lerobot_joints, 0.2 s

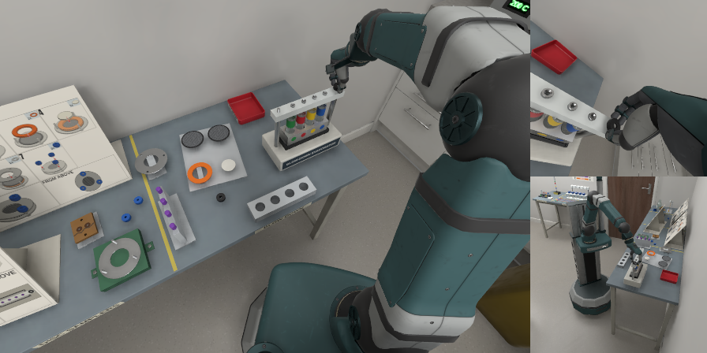R joints -12 17 96 29 -15, 635 131 1006, 6 -15 -99, 91 41 0, 20, tips 16 30 123, 23 65 125, 6 65 125. Torso joints 525. Base. Camera 7 190 1462, 51 13 -85, 25 -97 0
{"j1.pos": -12.3, "j2.pos": 17.1, "j3.pos": 96.4, "j4.pos": 28.6, "j5.pos": -15.2, "grip.pos": 20, "thumb_x.pos": 15.9, "thumb_y.pos": 30.1, "thumb_z.pos": 123.5, "index_x.pos": 23.3, "index_y.pos": 64.9, "index_z.pos": 124.8, "middle_x.pos": 5.6, "middle_y.pos": 64.6, "middle_z.pos": 124.6, "t1.pos": 525.3, "forward.pos": 0.0, "left.pos": 0.0, "turn_left.pos": 0.0}

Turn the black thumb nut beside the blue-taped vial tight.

{"j1.pos": -12.1, "j2.pos": 17.1, "j3.pos": 96.4, "j4.pos": 28.8, "j5.pos": -12.8, "grip.pos": 5, "thumb_x.pos": 17.0, "thumb_y.pos": 52.4, "thumb_z.pos": 115.2, "index_x.pos": 21.6, "index_y.pos": 53.0, "index_z.pos": 120.9, "middle_x.pos": 5.4, "middle_y.pos": 53.5, "middle_z.pos": 120.4, "t1.pos": 525.3, "forward.pos": 0.0, "left.pos": 0.0, "turn_left.pos": 0.0}
